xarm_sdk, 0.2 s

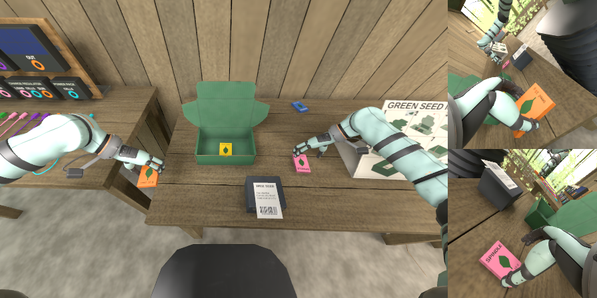R 493 -332 67, -1 0 -100, 8 100 0, 76, tips 13 -5 104, 17 83 105, 3 83 105. L 376 234 143, 0 0 -100, -9 100 0, 52, tips 12 -7 105, 18 -71 105, 4 -72 105. Base. Head 0 44. Camera 153 0 557, 60 0 -80, 0 -100 0
right.set_servo_cartesian([492.7, -332.2, 67.1, 179.7, -0.3, 175.5])
right.set_gripper_position(799)
right.move_thumb(12.8, -4.9, 104.2)
right.move_index(17.4, 83.5, 105.4)
right.move_middle(3.3, 83.4, 104.9)
left.set_servo_cartesian([375.8, 233.5, 142.8, 179.7, -0.2, -174.9])
left.set_gripper_position(544)
left.move_thumb(12.3, -7.2, 104.8)
left.move_index(17.7, -71.3, 105.5)
left.move_middle(3.6, -71.6, 105.1)
base.move(0.0, 0.0, 0.0)
head.move(0.1, 44.0)

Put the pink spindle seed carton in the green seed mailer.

right.set_servo_cartesian([492.5, -332.6, 64.6, 180.1, 0.0, 175.4])
right.set_gripper_position(797)
right.move_thumb(12.7, -5.5, 104.0)
right.move_index(17.4, 83.3, 105.5)
right.move_middle(3.2, 83.2, 104.9)
left.set_servo_cartesian([375.6, 233.8, 142.9, 179.8, -0.2, -174.9])
left.set_gripper_position(391)
left.move_thumb(12.3, -15.5, 104.7)
left.move_index(17.6, -67.5, 105.4)
left.move_middle(3.6, -68.2, 104.6)
